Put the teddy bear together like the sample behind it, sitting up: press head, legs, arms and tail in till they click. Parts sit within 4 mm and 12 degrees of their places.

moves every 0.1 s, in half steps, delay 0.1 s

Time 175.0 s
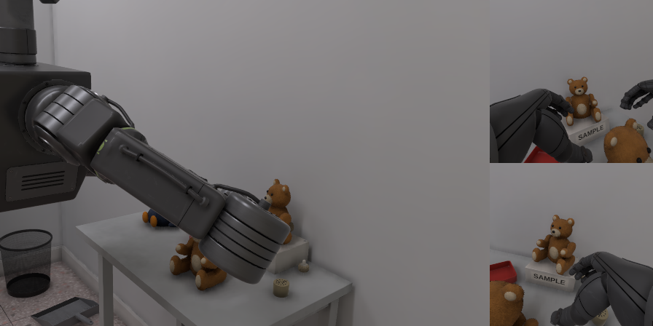C514 R506604495482584552583484554057t513506605i518575605m504576605r490576602l478572593e502556385 L474593524562571467426540446057t513495605i517427605m504424605r490424602l477426592e359580553

R579508536463492475500t500503500i500499500m500501500r500496500 L530438535532534454500t500498500i500501500m500502500r500501500l500502500
R579516542464490478500t500514499i500495500m500500499 L532436537533534457500t500499500i500503500m500504500r500503500
R578524544466486482500t500501500i500498500m500498500r500499500 L532434537536536460500t501486497i500508499m500506499
R576530547466484485500t500510499i500493500m500495500 L533434535536538462500t500500499i500501500m500502500
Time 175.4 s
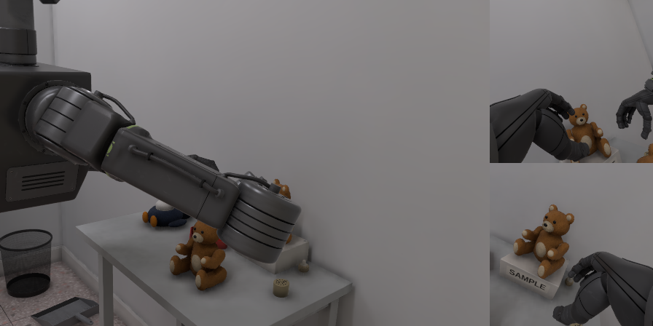C514 R520605500493594533578484561046t513512605i518570605m504572605r490569602l477571592e507554396 L480583530573560467432566468048t513490605i517430606m504429605r490429602l477429592e360577556

R573534550469484487500t500494500i500500501m500498501 L533432535538540466500t500503500
R569536552472484490500i500501500 L532432537538542469500
R565536551475484492500 L534430538540542473500
R560538550479484493500e503496591 L534430538542542477500
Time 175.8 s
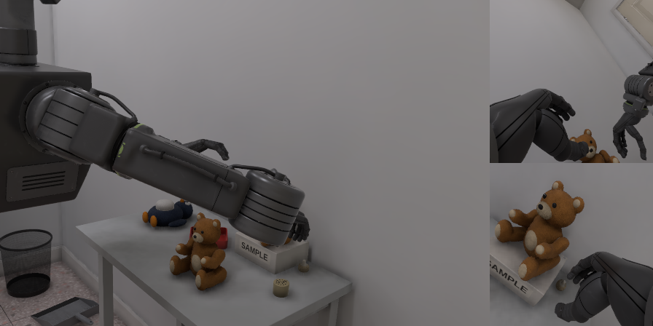C514 R532611507498599515571491570043t513513604i518568606m504569605r490569602l477571592e510554409 L486572535576552462442582497045t513489604i517432606m504431605r490431602l477429592e366568562

R554536547483484496500 L533430535541542482500e572428526
R547534541485486496500 L530436533538540485500e571434517
R539528535488488495500 L527444527534536490500
R528522526493492496500 L522456521526526493500
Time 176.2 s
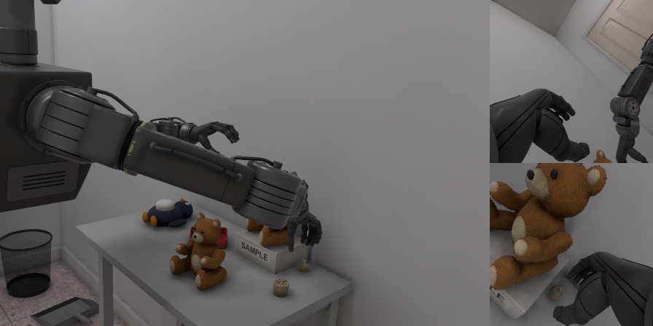C514 R541617514499600504564497576046t513510604i518568605m504569606r490569602l477571592e510554423 L491562541573553456455585527046t513489605i517431606m504431605r490431602l477429592e376556567

R519514518494494498500 L514468514518518497500
R510506510 L508480506511510499500
hold
R500500500
